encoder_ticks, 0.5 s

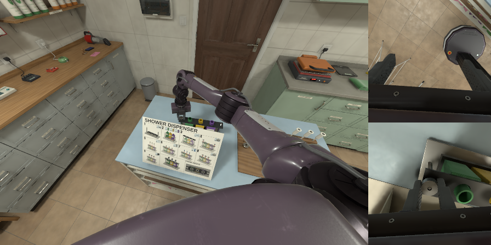R joints 71 11 -67 32 -83 -26 114, 624 -158 142, 0 0 -100, -15 -99 0, 24. L joints 17 137 -17 112 -75 43 103, 326 485 456, 0 0 -100, 0 -100 0, 110. Torso joints 909. Base. Head -17 52. Camera 127 -20 753, 59 -19 -79, -30 -95 0
2854,2173,1289,2412,1106,1752,3345,24,2239,3606,1851,3319,1190,2535,3220,110,909,0,0,2048,1850,2639

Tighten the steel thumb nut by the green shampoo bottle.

2837,2165,1357,2396,1100,1690,3695,37,2240,3606,1850,3320,1190,2535,3219,110,909,0,0,2048,1852,2639
